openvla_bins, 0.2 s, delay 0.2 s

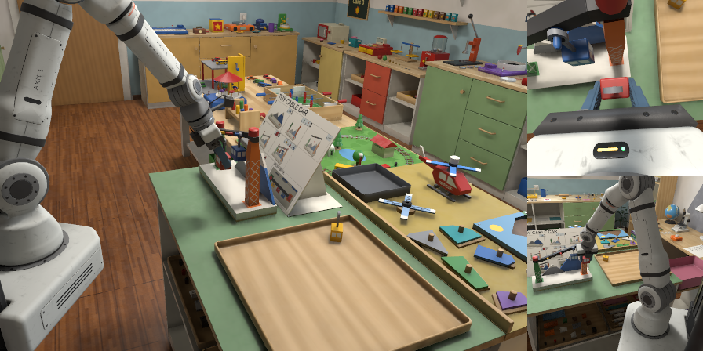R -110 -43 1196, 38 75 54, 38 40 -83, 43. Base. Camera 668, 4 -90 -43

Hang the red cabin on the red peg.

122 116 162 128 125 128 78 128 128 128
